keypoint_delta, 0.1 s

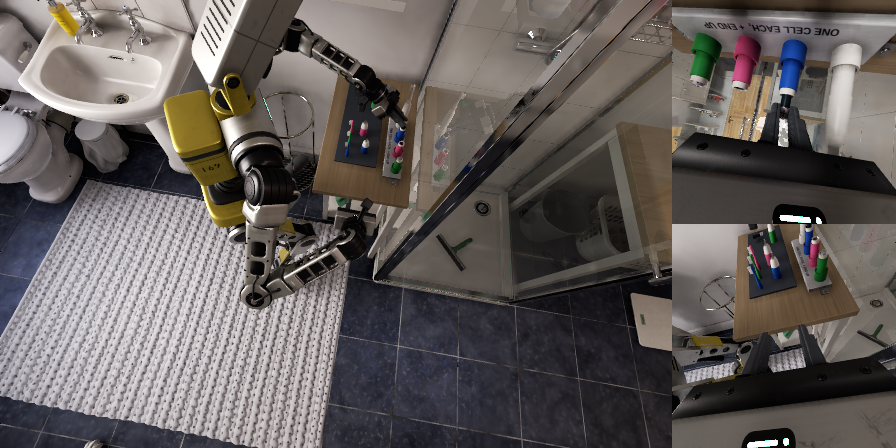R 108 838 394, 16 58 80, 98 0 -19, 39. L 286 863 742, 74 58 -34, 42 -1 91, 12. Base. Camera 973, 5 93 37, 100 -5 0

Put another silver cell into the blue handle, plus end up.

L499510500495500488505500511 B500500500
